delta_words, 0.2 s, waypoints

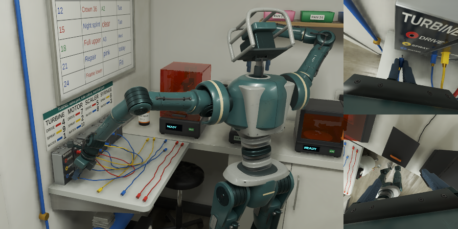R 461 346 1759, 0 100 0, 91 0 42, 110. L -398 730 1286, -48 86 15, 29 0 96, 12. Base. Camera 773, 1 33 95, 100 -2 0

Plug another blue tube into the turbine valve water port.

L left 4 away 1 close 12 B500500500
